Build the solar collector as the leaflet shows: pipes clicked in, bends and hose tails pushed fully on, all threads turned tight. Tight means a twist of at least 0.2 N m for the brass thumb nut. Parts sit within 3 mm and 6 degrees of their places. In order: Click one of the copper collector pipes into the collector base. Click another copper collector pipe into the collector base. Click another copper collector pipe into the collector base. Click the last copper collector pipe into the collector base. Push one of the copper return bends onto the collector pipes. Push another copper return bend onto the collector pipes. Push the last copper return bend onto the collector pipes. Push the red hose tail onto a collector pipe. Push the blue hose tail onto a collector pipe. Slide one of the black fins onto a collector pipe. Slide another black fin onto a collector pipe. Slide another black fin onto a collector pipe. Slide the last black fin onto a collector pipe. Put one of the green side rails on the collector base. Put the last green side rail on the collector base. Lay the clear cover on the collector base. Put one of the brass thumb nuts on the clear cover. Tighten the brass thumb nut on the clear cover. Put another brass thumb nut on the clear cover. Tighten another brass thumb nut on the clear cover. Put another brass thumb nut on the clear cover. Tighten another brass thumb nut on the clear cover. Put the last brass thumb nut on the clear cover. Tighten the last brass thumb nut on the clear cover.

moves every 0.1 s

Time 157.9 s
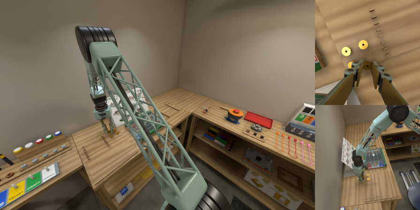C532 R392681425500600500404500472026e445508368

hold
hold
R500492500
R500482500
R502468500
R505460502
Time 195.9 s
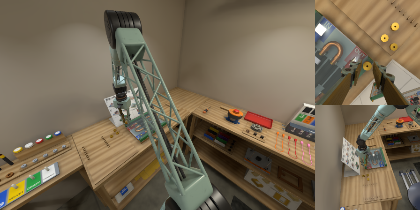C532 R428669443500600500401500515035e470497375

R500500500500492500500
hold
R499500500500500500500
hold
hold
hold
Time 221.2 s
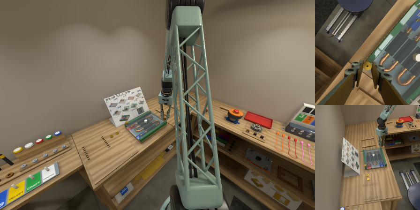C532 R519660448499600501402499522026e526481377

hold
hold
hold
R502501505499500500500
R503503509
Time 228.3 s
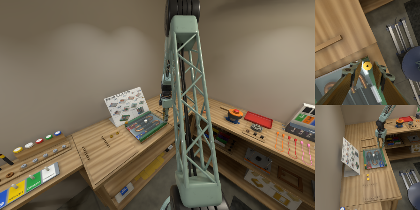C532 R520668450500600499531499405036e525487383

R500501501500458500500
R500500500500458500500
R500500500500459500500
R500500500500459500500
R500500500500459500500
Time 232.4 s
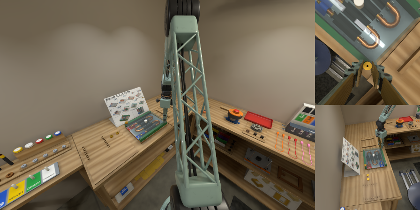C532 R520668450500600500525500597026e525487383

R500500500500540500500
R500500500500541500500
R500500500500541500500
R500500500500540500500
R500499500501540500500
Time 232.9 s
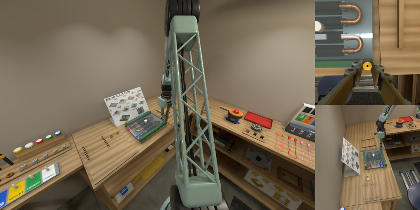C532 R520668450500600500585500553026e525487383

R500499500500540500500
R500499500500541500500
R500499500500541500500
R500499500500540500500
R500499500500540500500
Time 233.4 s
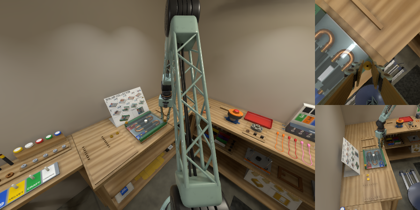C532 R520668450500600500598500480026e525487383

R500499500500540500500
R500499500500540500500
R500499500500540500500
R500499500500541500500
R500499500500541500500
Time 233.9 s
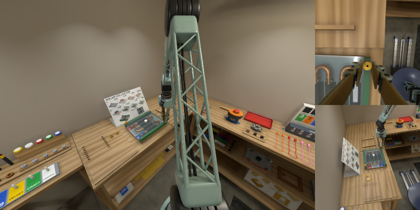C532 R520668450500600500557500418026e525487383

R500499500500540500500
R500499500500540500500
R500499500500541500500
R500499500500541500500
R500499500500540500500
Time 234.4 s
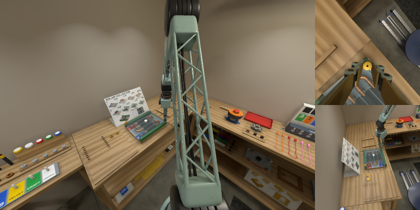C532 R520668450500600500486500401026e525487383

R500499500500540500500
R500499500500541500500
R500499500500541500500
R500499500500540500500
R500499500500540500500
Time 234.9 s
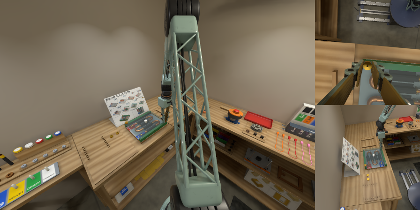C532 R520668450500600500422500438026e525487383

R500499500500540500500
R500499500500530500500
R500499500500514500500
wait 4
R500498500
hold
R501498500
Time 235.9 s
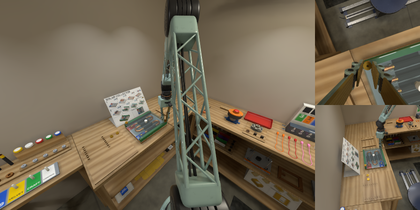C532 R520668450500600500405500468026e525487383

hold
hold
R500498500500483500510
R500498500500466500500
R500498500500458500500
R501498500500458500500
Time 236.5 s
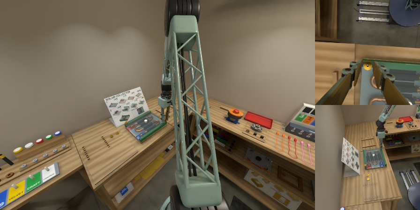C532 R520667451500600500431500428037e525487383

R500500500500459501500
R500501500500459501500
R500501500500459500500
R500500500500459500500
R500500500499459500500
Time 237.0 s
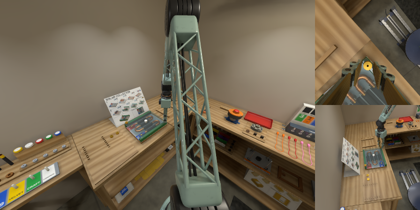C532 R520668451500600500500500400037e525487383

R501500500499459500500
R500501500500458500500
R500500500500458500500
R500500499500459500500
R500500500500459500500
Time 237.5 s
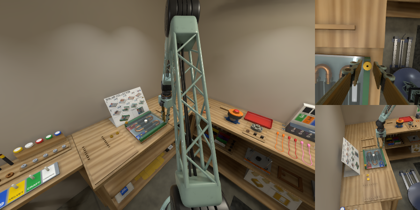C532 R520668450500600499570499429037e525487383

R500500500500459500500
R500500500500459500500
R500500500500459500500
R500500500500459500500
R500500500500459500500
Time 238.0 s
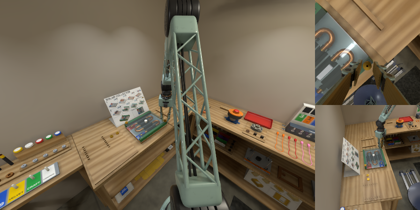C532 R520668450500600499600500498037e525487383

R500500500499459500500
R500500500499459500500
R500500500500459500500
R500500500500459501500
R500500500500459501500
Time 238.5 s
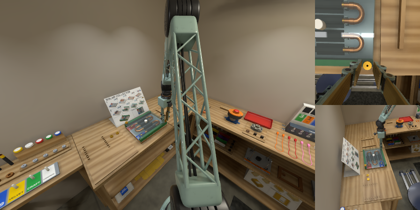C532 R520668451500600499573500568037e525487383

R500501500500459500500
R500500500500459500500
R500499500500459500500
R500500500500458500500
R500500500500458500500
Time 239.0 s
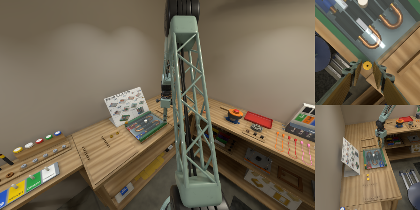C532 R520668450501600499505500600037e525487383

R500500500500459500500
R500500500500459501500
R500500500500459501500
R500500500500459500500
R500500500500459500500
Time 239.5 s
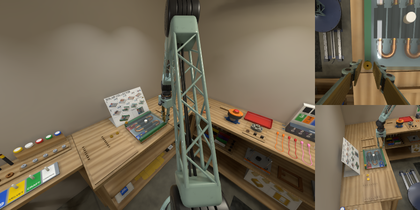C532 R520668450500600500434500575037e525487383

R500500500500461500463
R500500500500471500500
R499500500500483500500
R500500499500493500500
hold
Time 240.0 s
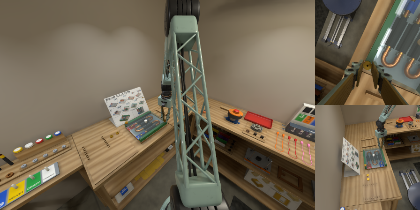C532 R520668451500600500411500545026e525487383

hold
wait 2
R500500499500517500500
R500500499500534500500
R500500499500541501500
R500500500500541501500
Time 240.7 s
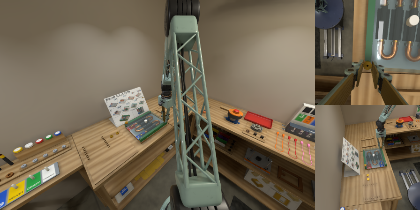C532 R520668450500600500440500580026e525487383

R500500500500541500500
R500500500500541500500
R500500500500541500500
R500500500500541500500
R499500500500540500500
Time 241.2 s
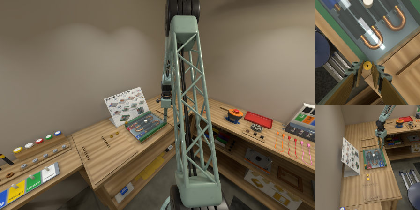C532 R520668450500600499512500599026e525487383

R499500500501540500500
R499500500501540500500
R500500501500540500500
R500499501500540500500
R500499501501540500500
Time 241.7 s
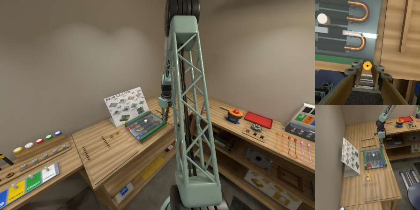C532 R520668450500600499577500564026e525487383

R500499501501541500500
R500499501501541500500
R500499501500540500500
R500499501500540500500
R500499501501540500500
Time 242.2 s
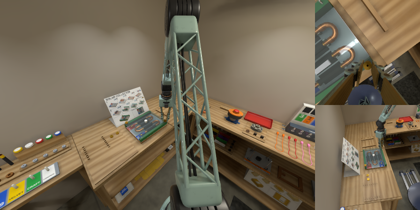C532 R520668450500600500600500494026e525487383

R500499501501540500500
R500499501500540500500
R501499501500540500500
R501499501500541500500
R501499501500540500500
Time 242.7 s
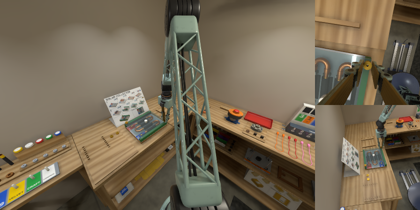C532 R520668450500600500569500427026e525487383

R501499501500540500500
R501499501500540499500
R501499501500541499500
R501499501500540500500
R501499500500540500500
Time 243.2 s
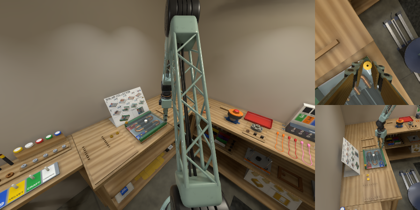C532 R520668450499600500501500400026e525487383

R501499500500540500500
R501499500500540499500
R501499500500541499500
R501499500500541500500
R501499500500540500500
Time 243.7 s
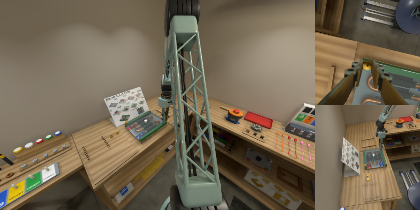C532 R520668451500600500431500427026e525487383

R501499500500540500500
R501499500500540500500
R501499500500530500500
R501499499500514500500
hold
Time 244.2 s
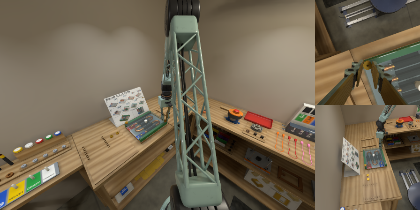C532 R520668450500600500405500469026e525487383

hold
R500500500500500500500
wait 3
R501500500500482500510
R501499500500465500500
R501499500500458500500
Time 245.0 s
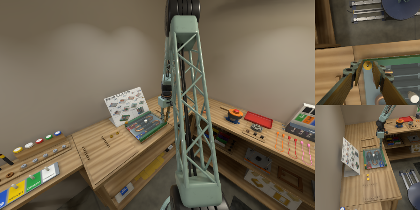C532 R520668451500600500420500440037e525487383

R500500500500458500500
R500500500500459500500
R500500500500459500500
R500500500500459500500
R500501500499459500500
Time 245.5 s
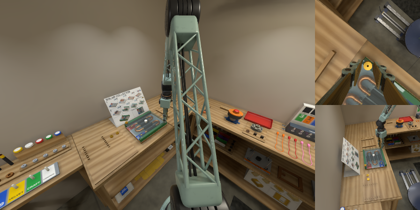C532 R520668451500600500484500401036e525487383

R500500500499459500500
R500500500500459500500
R500500499500459500500
R500500499500459500500
R500500500500459500500
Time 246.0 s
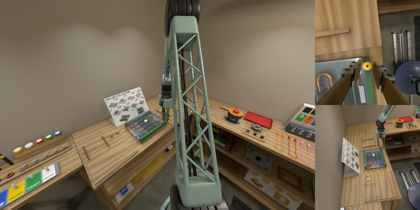C532 R520668450500600499557499418036e525487383

R500500500500459500500
R500500500500459500500
R500500500500459500500
R500500500500459500500
R500500500500459500500
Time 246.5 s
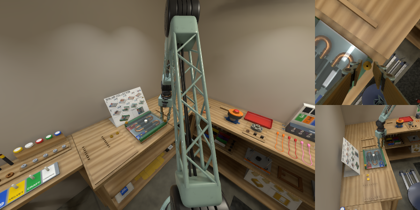C532 R520668450500600499598500481036e525487383

R500500500500459500500
R500500500500459500500
R500500500499459500500
R500500500499459500500
R500500500500459500500
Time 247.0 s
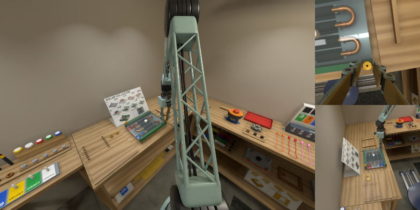C532 R520668450501600499584500555036e525487383

R500500500500459500500
R500500500500459500500
R500501500500459501500
R500500500500459501500
R500500500500460500500
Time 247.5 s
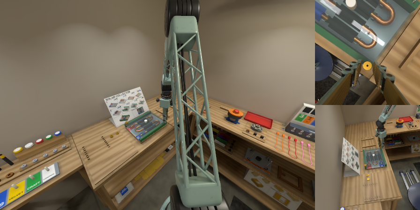C532 R520668450500600499522500598036e525487383

R500500500500460500500
R500500500500459500500
R500500500500459500500
R500500500500459500500
R500500500500459500500
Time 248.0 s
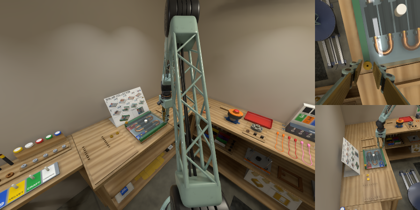C532 R520668450501600500449501586036e525487383

R500500500500459501500
R500500500500461501463
R500500500500471500500
R500500500500483500500
R500500500500493500500
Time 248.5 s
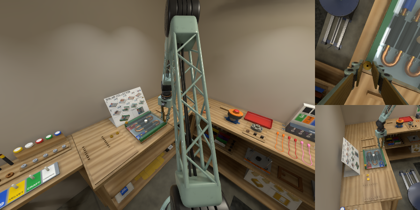C532 R520668450500600500412500548027e525487383

R500500500500498500500
R500500500
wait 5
R500501500
hold
hold
R501501500500517500500
R501501500500535500500
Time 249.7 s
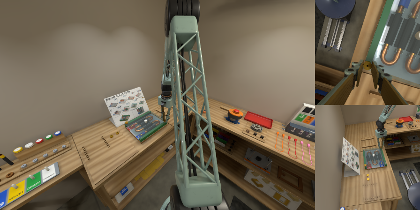C532 R520668451500600500421500562026e525487383

R500501500500542500500
R500501500500542500500
R500501500500542500500
R500501500500542500500
R500501500500542500500
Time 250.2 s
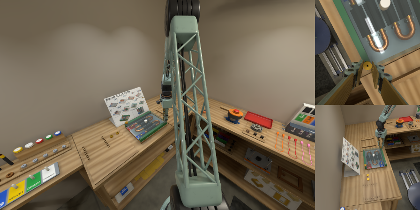C532 R520668450500600500487500599026e525487383

R500501500500542500500
R500501500500542500500
R500501500500542500500
R500501501500542500500
R500501501500542500500
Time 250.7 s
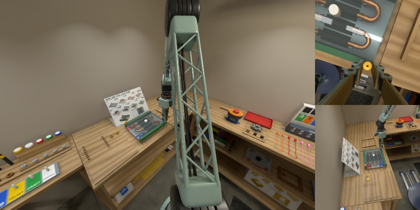C532 R520668450500600500561500579026e525487383

R500501501500542500500
R500501501500542500500
R500501501500543500500
R500501501500542500500
R500501501500542500500
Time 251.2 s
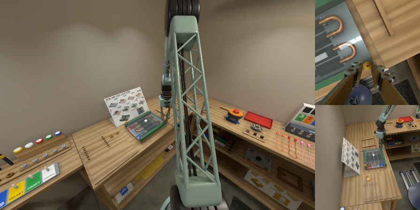C532 R520668450500600500599500513026e525487383

R501501501500542500500
R501500501500542500500
R501500501500542500500
R501500501500542500500
R501500501500542500500
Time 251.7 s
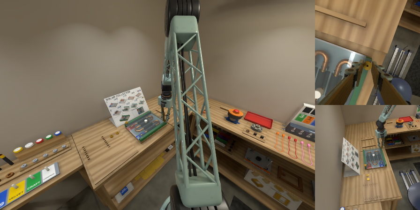C532 R520668450500600500580500439026e525487383

R501500501500542500500
R501500501500542500500
R501500501500542500500
R501500501500542500500
R501500501500542500500
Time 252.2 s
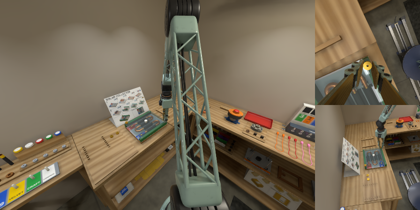C532 R520668450500600500514500401026e525487383

R501500500500542500500
R501500500500541500500
R501500500500542500500
R501500500500542500500
R501500500500542500500
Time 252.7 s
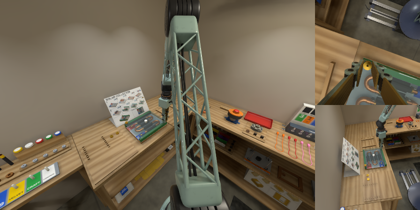C532 R520668450500600500440500420026e525487383

R501500500500542500500
R501500500500542500500
R501500500500539500500
R501500500500524500500
R501500500500509500500
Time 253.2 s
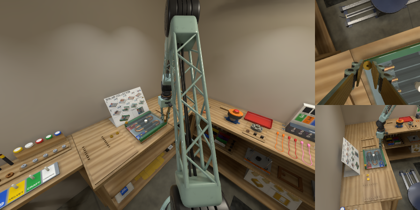C532 R520668450500600500405500468026e525487383

hold
hold
R501500500500483500510
R501500500500466500500
R501500500500459500500
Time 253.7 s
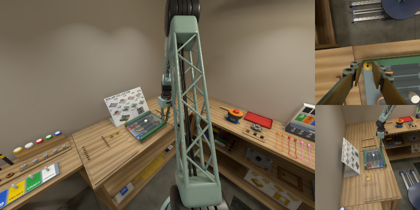C532 R520668450500600500419500441037e525487383

R500500500499458500500
R500500500499459500500
R500501500500459500500
R500500500500460500500
R500500500500460500500
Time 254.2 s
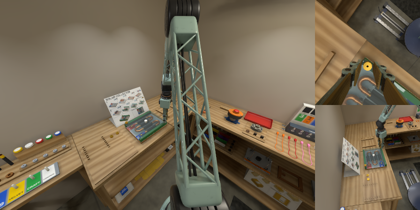C532 R520668451500600500482500402037e525487383

R500500500500459500500
R500500500500459501500
R500500500499460501500
R500501500499459500500
R500501500500458500500
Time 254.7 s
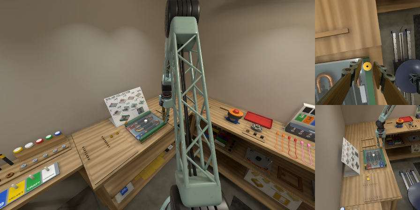C532 R520669450500600499556499417037e525487383

R500500500500458500500
R500499500500458500500
R499500500500458500500
R500500500500458500500
R500500500500458500500
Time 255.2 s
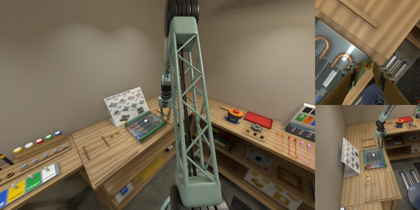C532 R520668450501600499598499481037e525487383

R500500500500459500500
R500500500500458500500
R500500500500458501500
R500500500500459501500
R501500500500459500500
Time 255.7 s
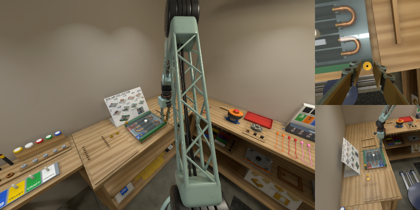C532 R520668450500600499583500555037e525487383

R500500500500460500500
R500500500500460500500
R500500500500460500500
R500500500500459500500
R500500500500459500500
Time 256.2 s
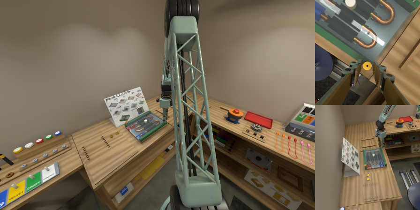C532 R520668450501600500522500598037e525487383

R500500500500460500500
R500500500500460500500
R500500500500460500500
R500500500500459500500
R500500500500460501500
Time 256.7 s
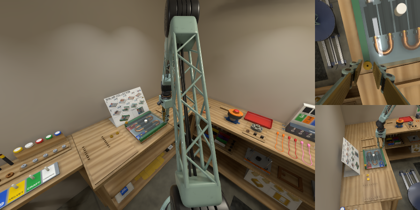C532 R520668450501600500449500586037e525487383

R500500500500460501500
R500500500500464500463
R500500500500475500500
R500500500500486500500
hold
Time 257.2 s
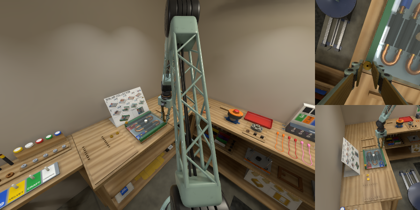C532 R520668450500600500415500553027e525487383

hold
hold
hold
R500500500500517500500
R500500500500534500500
R500500500500541500500
